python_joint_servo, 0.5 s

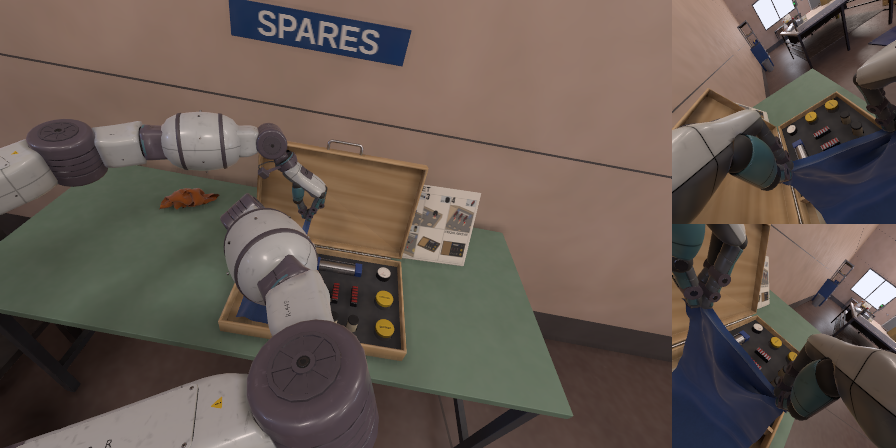R joints 138 44 -120 109 67 -87 117, 751 -260 231, 0 0 -100, 61 -79 0, 0, tips 20 47 153, 30 59 154, 8 58 153. L joints 120 6 -94 49 109 -55 -22, 931 -165 277, 1 0 -100, -48 88 -1, 0, tips 21 -52 153, 30 -63 155, 5 -58 153. Torso joints 456. Base. Camera 296 -562 928, 67 31 -67, 52 -84 13
right.servo_j([2.415, 0.769, -2.100, 1.894, 1.172, -1.526, 2.038])
right.gripper.move(0.000)
right.move_thumb(0.020, 0.047, 0.153)
right.move_index(0.030, 0.059, 0.154)
right.move_middle(0.008, 0.058, 0.153)
left.servo_j([2.095, 0.099, -1.640, 0.855, 1.897, -0.958, -0.388])
left.gripper.move(0.000)
left.move_thumb(0.021, -0.052, 0.153)
left.move_index(0.030, -0.063, 0.155)
left.move_middle(0.005, -0.058, 0.153)
torso.move(0.456)
base.move(0.000, 0.000, 0.000)

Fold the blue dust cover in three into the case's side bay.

right.servo_j([2.390, 0.747, -2.092, 1.923, 1.155, -1.535, 2.100])
right.move_thumb(0.027, 0.084, 0.135)
right.move_index(0.028, 0.035, 0.142)
right.move_middle(0.007, 0.048, 0.147)
left.servo_j([2.086, 0.161, -1.647, 0.944, 1.877, -0.943, -0.358])
left.move_thumb(0.027, -0.089, 0.135)
left.move_index(0.028, -0.036, 0.142)
left.move_middle(0.008, -0.048, 0.147)
